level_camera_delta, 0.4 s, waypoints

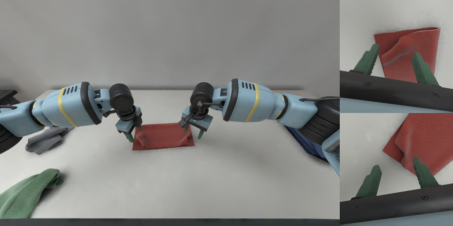R 106 445 309, -1 100 0, -83 -1 56, 59. L -158 446 304, 1 100 0, 27 0 96, 62. Base. Head 0 46. Camera 1318, 0 72 70, 100 0 0

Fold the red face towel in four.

R487506499500508500500 L514507499500553500500 B500500500 E500500
